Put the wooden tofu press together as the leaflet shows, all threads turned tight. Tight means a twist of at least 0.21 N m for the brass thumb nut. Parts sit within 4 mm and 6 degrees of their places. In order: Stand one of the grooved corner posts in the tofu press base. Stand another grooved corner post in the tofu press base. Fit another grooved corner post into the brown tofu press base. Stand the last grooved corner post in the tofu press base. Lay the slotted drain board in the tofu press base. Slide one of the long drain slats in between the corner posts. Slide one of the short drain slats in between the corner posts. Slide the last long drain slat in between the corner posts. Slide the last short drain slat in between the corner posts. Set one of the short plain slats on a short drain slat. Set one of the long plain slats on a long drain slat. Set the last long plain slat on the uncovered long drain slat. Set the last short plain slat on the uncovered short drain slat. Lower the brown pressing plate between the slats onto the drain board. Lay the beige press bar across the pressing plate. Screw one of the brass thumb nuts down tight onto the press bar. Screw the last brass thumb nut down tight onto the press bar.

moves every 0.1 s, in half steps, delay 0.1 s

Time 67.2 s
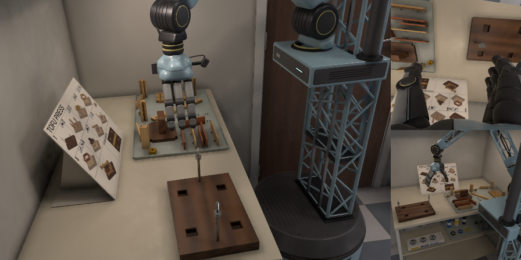C528 R481612493500600500517500401153t500408676i530590678m500590678r470590678e541477567

hold
R500500502t500503500i500497500m500497500r500497500
R499500506t500507500i500493500m500493500r500493500
R495502513t500510500i500490500m500490500r500490500
R489504522t500510500i500489500m500489500r500489500
R485506532500498500500t500509499i500490499m500490499r500490499
R483508541t500508499i500490499m500490499r500490499
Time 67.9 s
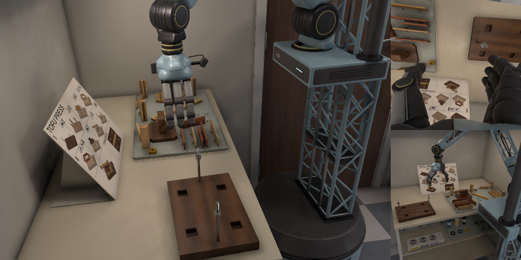C528 R480613496500600500517500401136t500419677i530578679m500578679r470578679e540476569

R479510549500498500500t500507500i500490500m500490500r500490500
R476512556500498500500t500506500i500489500m500489500r500489500
R473512560t500507500i500489500m500489500r500489500
R472512562500498500500t500508500i500488500m500488500r500488500
R474512562500496500500t500508499i500488500m500488500r500488500
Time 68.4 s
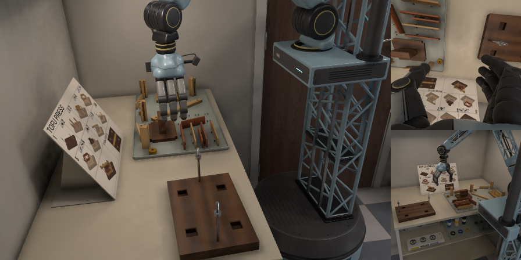C528 R474616510500600500519500402110t500429676i530562678m500562678r470562678e538476576

R472514562t500509499i500488500m500488500r500488500
R472514562500498500500t500509500i500488500m500488500r500488500
R472512562500498500500t500510500i500488500m500488500r500488500
R472512562500498500500t500511500i500488500m500488500r500488500
R472512562502498500500t500511500i500488500m500488500r500488500
